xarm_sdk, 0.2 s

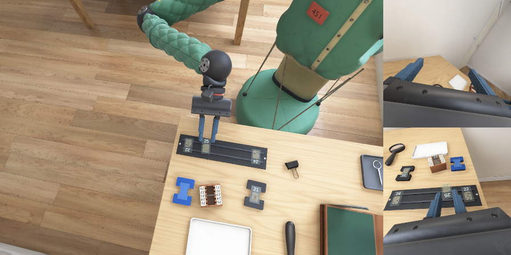R 661 -37 46, 68 47 -56, 63 -77 11, 26. L 689 459 247, 93 -35 -7, -34 -92 18, 110. Camera 807 91 675, -20 -28 -94, -70 72 -6
right.set_servo_cartesian([661.0, -36.7, 46.3, 169.4, -55.1, 47.8])
right.set_gripper_position(203)
left.set_servo_cartesian([689.5, 458.5, 246.8, 111.3, -78.7, 48.3])
left.set_gripper_position(850)

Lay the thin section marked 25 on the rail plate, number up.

right.set_servo_cartesian([658.1, -40.0, 34.3, 177.1, -59.8, 37.3])
right.set_gripper_position(157)
left.set_servo_cartesian([689.4, 458.5, 246.9, 111.3, -78.8, 48.3])
